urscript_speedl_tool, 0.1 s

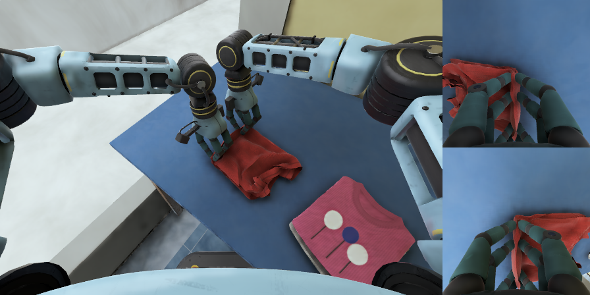R 70 444 375, 17 97 -16, 71 -23 -66, 0, tips 18 -7 132, 19 10 132, -19 10 132, -19 -8 132. L -14 445 287, 17 97 -16, -71 23 66, 2, tips 19 4 132, 19 -13 132, -19 -11 132, -19 7 132. Base. Head 0 56. Camera 477, 0 83 56, 100 0 0

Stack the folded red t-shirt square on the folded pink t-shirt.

speedl(in_tool([0.001, 0.034, -0.061, 0.10, -0.01, 0.08]), a=5) # right
rq_move(255) # right
set_thumb([0.000, 0.000, 0.000]) # right
set_index([0.000, 0.000, 0.000]) # right
set_middle([0.000, 0.000, 0.000]) # right
set_ring([0.000, 0.000, 0.000]) # right
speedl(in_tool([-0.004, -0.038, -0.069, -0.12, 0.00, 0.01]), a=5) # left
rq_move(255) # left
set_thumb([0.000, 0.000, 0.000]) # left
set_index([0.000, 0.000, 0.000]) # left
set_middle([0.000, 0.000, 0.000]) # left
set_ring([0.000, 0.000, 0.000]) # left
set_base([0.000, 0.000, 0.00])
set_head([0.00, 0.00])
